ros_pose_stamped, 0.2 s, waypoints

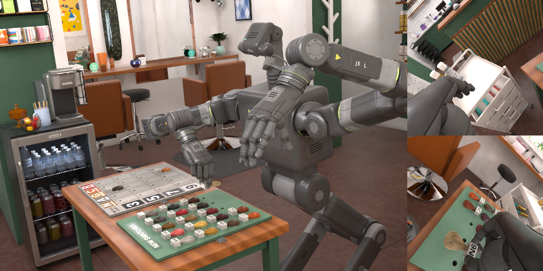R 326 -25 919, 1 0 -100, 1 100 0, 9, tips 15 29 124, 15 62 125, 6 44 65, -10 41 58, -21 40 52. L 440 433 1149, 0 0 -100, -100 0 0, 96, tips 15 12 123, 21 -106 124, 4 -106 125, -13 -107 122, -28 -104 102. Base. Camera 1007 1127 1430, -50 -83 -26, -84 53 -8
right_pose: {position: {x: 0.3261, y: -0.0246, z: 0.9191}, orientation: {x: 0.006, y: 1.000, z: 0.001, w: 0.004}}
right_gripper: {position: 0.0094}
right_thumb: {thumb_x: 0.0154, thumb_y: 0.0289, thumb_z: 0.1240}
right_index: {index_x: 0.0153, index_y: 0.0623, index_z: 0.1252}
right_middle: {middle_x: 0.0064, middle_y: 0.0443, middle_z: 0.0652}
right_ring: {ring_x: -0.0097, ring_y: 0.0410, ring_z: 0.0576}
right_little: {little_x: -0.0212, little_y: 0.0400, little_z: 0.0520}
left_pose: {position: {x: 0.4402, y: 0.4326, z: 1.1487}, orientation: {x: 0.707, y: -0.707, z: 0.001, w: 0.001}}
left_gripper: {position: 0.0960}
left_thumb: {thumb_x: 0.0150, thumb_y: 0.0120, thumb_z: 0.1231}
left_index: {index_x: 0.0211, index_y: -0.1056, index_z: 0.1242}
left_middle: {middle_x: 0.0040, middle_y: -0.1062, middle_z: 0.1253}
left_ring: {ring_x: -0.0126, ring_y: -0.1069, ring_z: 0.1215}
left_little: {little_x: -0.0282, little_y: -0.1044, little_z: 0.1022}
base: {forward: 0.0000, left: 0.0000, turn_left: 0.000}

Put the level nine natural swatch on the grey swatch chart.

right_pose: {position: {x: 0.3249, y: -0.0829, z: 0.9191}, orientation: {x: 0.005, y: 1.000, z: 0.002, w: 0.002}}
right_gripper: {position: 0.0000}
right_thumb: {thumb_x: 0.0170, thumb_y: 0.0457, thumb_z: 0.1186}
right_index: {index_x: 0.0178, index_y: 0.0453, index_z: 0.1193}
right_middle: {middle_x: 0.0063, middle_y: 0.0443, middle_z: 0.0639}
right_ring: {ring_x: -0.0098, ring_y: 0.0412, ring_z: 0.0574}
right_little: {little_x: -0.0212, little_y: 0.0408, little_z: 0.0511}
left_pose: {position: {x: 0.4399, y: 0.4332, z: 1.1488}, orientation: {x: 0.707, y: -0.707, z: 0.000, w: 0.000}}
base: {forward: 0.0005, left: 0.0005, turn_left: 0.000}
